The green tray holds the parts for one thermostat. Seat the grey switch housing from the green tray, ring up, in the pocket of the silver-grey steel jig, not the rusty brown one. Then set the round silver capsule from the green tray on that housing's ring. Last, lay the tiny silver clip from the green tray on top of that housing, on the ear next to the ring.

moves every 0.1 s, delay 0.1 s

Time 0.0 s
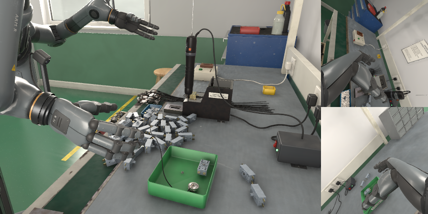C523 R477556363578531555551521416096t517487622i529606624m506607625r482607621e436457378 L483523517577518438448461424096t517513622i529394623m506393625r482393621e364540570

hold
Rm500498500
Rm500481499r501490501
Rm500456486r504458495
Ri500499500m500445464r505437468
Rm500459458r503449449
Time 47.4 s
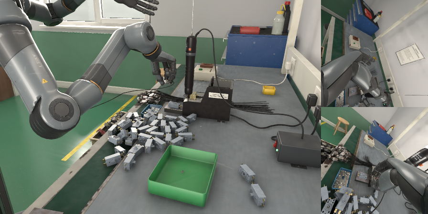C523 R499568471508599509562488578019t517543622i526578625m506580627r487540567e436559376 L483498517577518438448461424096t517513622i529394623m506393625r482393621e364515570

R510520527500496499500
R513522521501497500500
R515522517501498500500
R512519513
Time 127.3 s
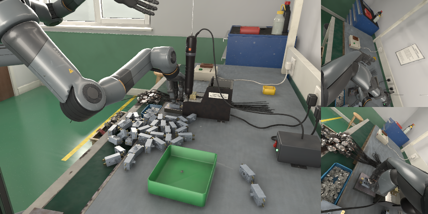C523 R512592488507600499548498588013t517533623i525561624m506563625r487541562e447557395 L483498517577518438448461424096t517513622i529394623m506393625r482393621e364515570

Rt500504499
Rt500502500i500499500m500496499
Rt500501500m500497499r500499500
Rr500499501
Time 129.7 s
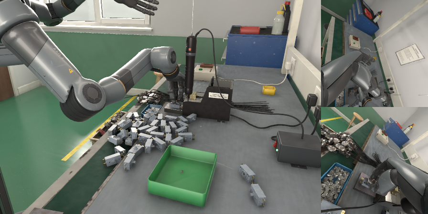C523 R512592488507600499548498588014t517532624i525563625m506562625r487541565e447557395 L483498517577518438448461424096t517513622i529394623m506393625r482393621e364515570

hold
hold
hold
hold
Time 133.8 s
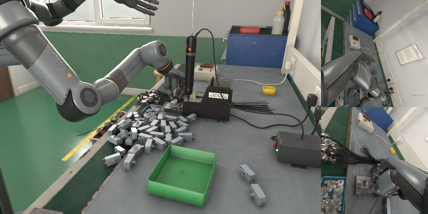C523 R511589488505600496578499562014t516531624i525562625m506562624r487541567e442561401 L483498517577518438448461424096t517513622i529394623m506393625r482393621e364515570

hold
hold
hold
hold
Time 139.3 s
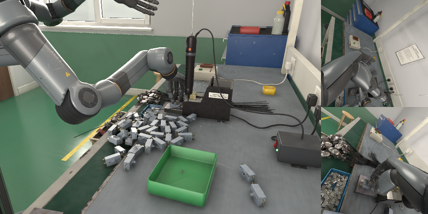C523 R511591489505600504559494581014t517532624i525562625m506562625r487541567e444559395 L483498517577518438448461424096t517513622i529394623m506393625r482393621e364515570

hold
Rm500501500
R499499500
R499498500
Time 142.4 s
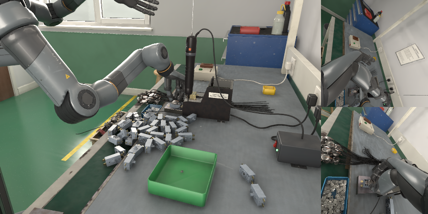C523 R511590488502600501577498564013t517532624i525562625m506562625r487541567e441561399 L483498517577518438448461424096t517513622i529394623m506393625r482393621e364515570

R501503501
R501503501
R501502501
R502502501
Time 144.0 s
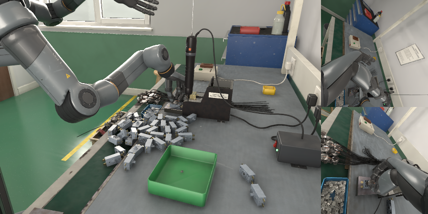C523 R511591489502600501577498564013t517531624i525562625m506561624r487541567e442561400 L483498517577518438448461424096t517513622i529394623m506393625r482393621e364515570

Rm500505502
Rt500501500
hold
R501502499500500500500m500504502
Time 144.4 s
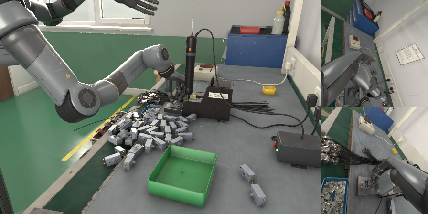C523 R511591489502600501577498564015t517532624i525562625m506564625r487541567e442561400 L483498517577518438448461424096t517513622i529394623m506393625r482393621e364515570

Rm500500501
Rm500497499
R500501500
hold
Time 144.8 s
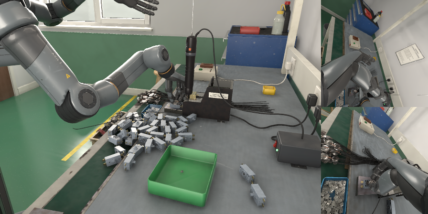C523 R512592489502600501577498564014t517532624i525562625m506563625r487541567e442561400 L483498517577518438448461424096t517513622i529394623m506393625r482393621e364515570

hold
Rr500499500
hold
hold
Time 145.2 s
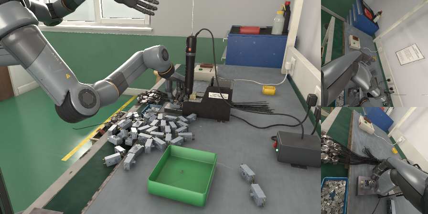C523 R512592489502600501577498564014t517532624i525562625m506562625r487540567e442561400 L483498517577518438448461424096t517513622i529394623m506393625r482393621e364515570

hold
R500500500
hold
Rt501500499
Rr500501500
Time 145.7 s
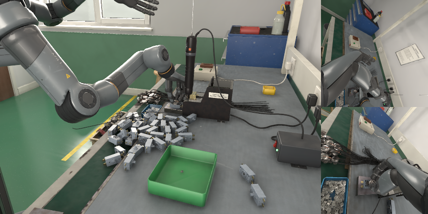C523 R512592489502600501577498564014t517532624i525562625m506562625r487540567e442561400 L483498517577518438448461424096t517513622i529394623m506393625r482393621e364515570

hold
hold
Rt500500501
hold
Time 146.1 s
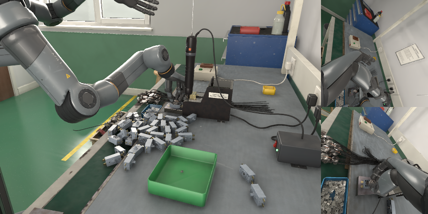C523 R512592489502600501577498564014t517532623i525562625m506562625r487540567e442561400 L483498517577518438448461424096t517513622i529394623m506393625r482393621e364515570

hold
Rt499500500
R501501501
hold
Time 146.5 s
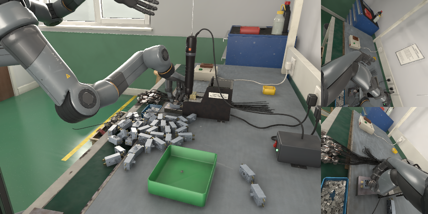C523 R512592489502600501577498564014t517532624i525562625m506562625r487540567e442561400 L483498517577518438448461424096t517513622i529394623m506393625r482393621e364515570

R501501501
hold
hold
Rt500501500
hold
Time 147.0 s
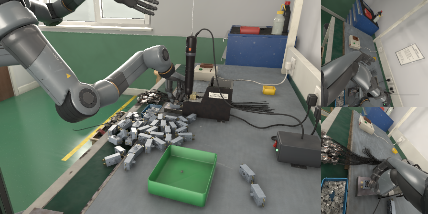C523 R512592489502600501577498564014t516531624i525562625m506562625r487540567e442561400 L483498517577518438448461424096t517513622i529394623m506393625r482393621e364515570

hold
R501500500r500499500
R501499500
R500498500
R500497500t501501499
R500496499r500501500
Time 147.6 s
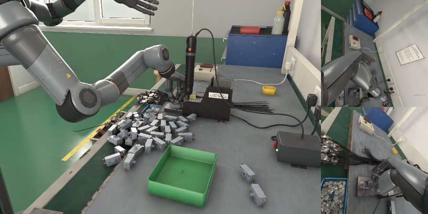C523 R512591489502600501577498564014t516532624i525562625m506562625r487540567e442561400 L483498517577518438448461424096t517513622i529394623m506393625r482393621e364515570

R499495499
R498495499t500499501e502498496
R498494499
hold
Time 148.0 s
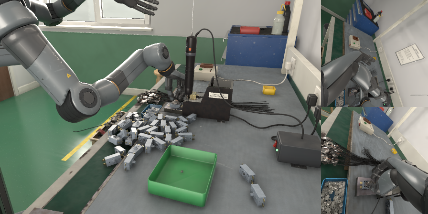C523 R511589489502600501577498564014t517532623i525562625m506562625r487541567e443560399 L483498517577518438448461424096t517513622i529394623m506393625r482393621e364515570

hold
hold
hold
hold
R499499499502500497500t500495500i500505500m500505500
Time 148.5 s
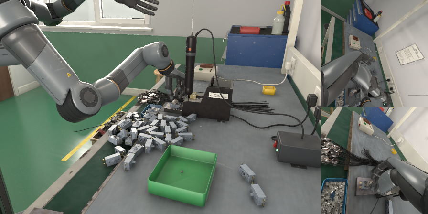C523 R511589489502600501577498564014t517531624i525562625m506562625r487541567e443560399 L483498517577518438448461424096t517513622i529394623m506393625r482393621e364515570

R498499498504500494500t500491500i501510500m500509500
R496499497506500490500
R495499497507500487500m500505500
R493501496508499485500
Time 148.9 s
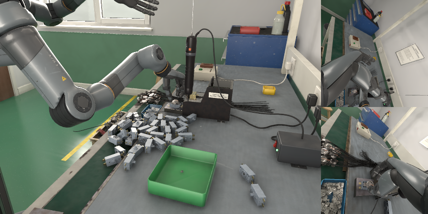C523 R511588488513599508576485563031t517523624i526571625m506570625r487541567e439562396 L483498517576518438448461424096t517513622i529394623m506393625r482393621e364515570

R493504496509499485500
R495504497507500489500
R497503498505500493500
R499501500502499496500
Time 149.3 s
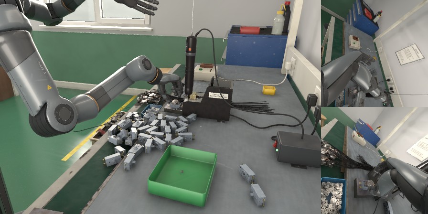C523 R509589487532593519571463560032t517523624i526571625m506572625r487541567e428567389 L483498517576518438448461424096t517513622i529394623m506393625r482393621e364515570

hold
R500500500500500500500
hold
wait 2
R502502499501500503500
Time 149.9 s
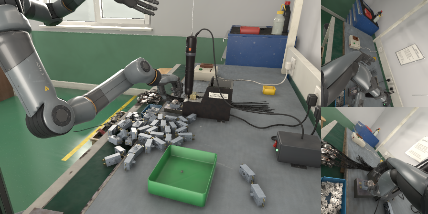C523 R509589487533592519570462561033t517523624i526571625m506572625r487541567e427567389 L483498517577518438448461424096t517513622i529394623m506393625r482393621e364515570

R505503499503499505500
R506504499503499506500
R504505500503499506500
R502506500
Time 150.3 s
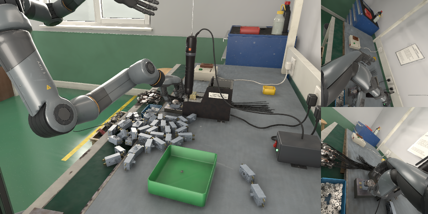C523 R511591487525594524572466560033t517523624i526571625m506572625r487541567e430566388 L483498517577518438448461424096t517513622i529394623m506393625r482393621e364515570

R501505501
R501504501
R501503501
R501503501
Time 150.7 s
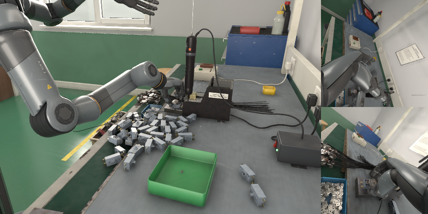C523 R511593487524594524572466560033t517523624i526571625m506572625r487541567e430566389 L483498517577518438448461424096t517513622i529394623m506393625r482393621e364515570

hold
hold
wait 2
R500500500499500504500
R499500500497500507500
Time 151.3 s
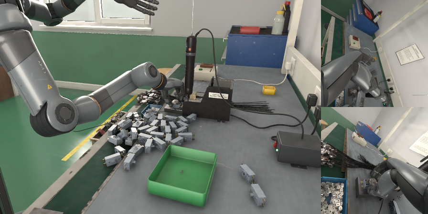C523 R511594487524594524573467560032t517523624i526571625m506572625r487541567e431566389 L483498517577518438448461424096t517513622i529394623m506393625r482393621e364515570

hold
R500500500499500502500
hold
hold
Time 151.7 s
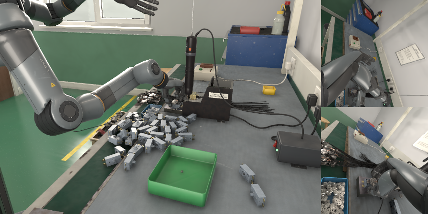C523 R511594487518596521574473561032t517523624i526571625m506572625r487541567e433565390 L483498517577518438448461424096t517513622i529394623m506393625r482393621e364515570

Rt500506500i500497500m500497500
Rt500508500i500495500m500495500
Rm500495500
Rt500506500i500495500m500495500
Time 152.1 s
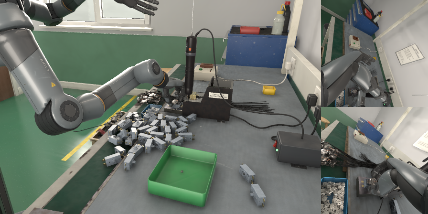C523 R511594487518596521574473561023t517528624i525568625m506568625r487541567e433565390 L483498517577518438448461424096t517513622i529394623m506393625r482393621e364515570

Rt500501500i500499500m500495500
Rt500503499i500499500m500499500
Rt501508497i500497499m500497498r500500499
Rt501514496i500494499m500496498r500500497
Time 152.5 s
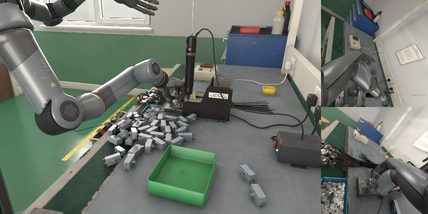C523 R511594487518596521574473561021t517529624i525567625m506566625r487541567e433565390 L483498517577518438448461424096t517513622i529394623m506393625r482393621e364515570

Rt501514496i499493498m500494497
Rr500500497
Rm500493498r500500497
Rm500494498r500500497
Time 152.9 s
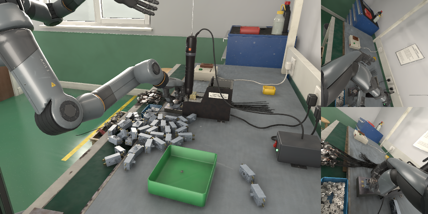C523 R511594487518596521574473561018t517531623i525566625m506565624r487541563e433565390 L483498517577518438448461424096t517513622i529394623m506393625r482393621e364515570

Rr500500497
hold
R500498501499500501500r500501497
R500497501498500501500
